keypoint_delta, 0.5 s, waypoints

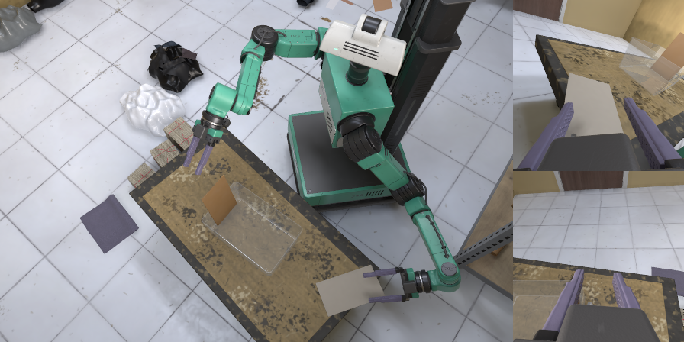R -232 1022 533, -43 60 -67, -77 14 62, 40. L 310 1263 218, -95 31 -5, -20 -47 86, 70. Camera 1618, -3 89 45, 100 4 0

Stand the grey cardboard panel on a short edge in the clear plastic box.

R500500500 L570530551495421409507480467
